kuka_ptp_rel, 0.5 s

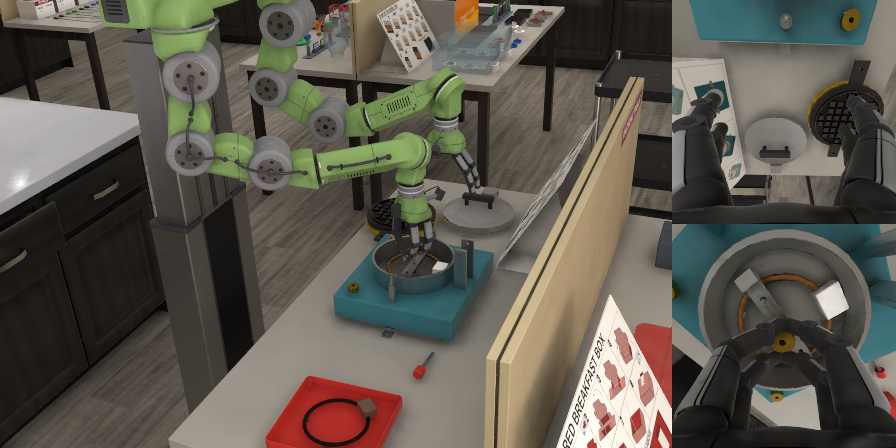R joints -32 -10 69 36 141 117 -155, 457 39 131, 0 1 -100, 85 -53 0, 0, tips 19 -4 146, 18 6 146, -18 1 144, -18 -5 145. L joints 11 -19 63 70 117 152 106, 458 268 200, 0 0 -100, -100 0 0, 126, tips 18 74 146, 18 -74 147, -18 -74 146, -18 74 146. Torso joints 848. Base. Camera 1077 -1464 1092, -42 77 -48, 89 44 -7

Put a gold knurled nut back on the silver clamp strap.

R: PTP_REL {A1 -0.11, A2 0.95, A3 -1.56, A4 -0.51, A5 0.19, A6 -1.14, A7 0.65}
R: SET_middle({middle_x 0.0, middle_y 0.3, middle_z 1.1})
